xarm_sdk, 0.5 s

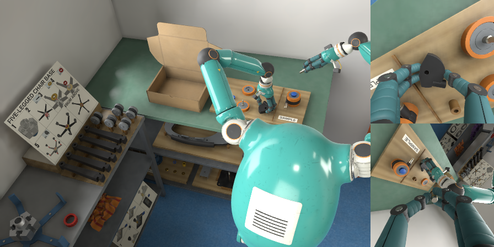R 477 80 289, -16 72 -68, -72 39 58, 1, tips 0 -10 145, 12 9 147, -12 8 147. L 421 250 40, -1 0 -100, 41 91 0, 41, tips 0 29 145, 12 -29 146, -12 -30 146. Base. Camera -856 -173 1431, 55 39 -74, 46 -88 -12
right.set_servo_cartesian([476.9, 79.6, 289.0, 139.5, 27.1, -139.6])
right.set_gripper_position(8)
right.move_thumb(0.0, -9.9, 145.3)
right.move_index(11.5, 8.6, 146.6)
right.move_middle(-11.5, 8.2, 146.7)
left.set_servo_cartesian([420.5, 250.1, 39.8, -179.8, -0.5, 155.7])
left.set_gripper_position(279)
left.move_thumb(0.0, 29.2, 145.1)
left.move_index(11.5, -28.8, 146.4)
left.move_middle(-11.5, -29.9, 146.4)
base.move(0.0, 0.0, 0.0)

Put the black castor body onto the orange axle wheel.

right.set_servo_cartesian([476.7, 79.5, 289.2, 139.5, 27.1, -139.6])
right.set_gripper_position(0)
right.move_thumb(0.0, -6.0, 143.8)
right.move_index(11.5, 5.9, 145.7)
right.move_middle(-11.5, 4.6, 145.2)
left.set_servo_cartesian([426.5, 242.8, 79.4, -175.7, 5.9, 133.9])
left.set_gripper_position(180)
left.move_thumb(0.0, 4.4, 136.4)
left.move_index(11.5, -9.4, 141.0)
left.move_middle(-11.5, -8.9, 140.4)
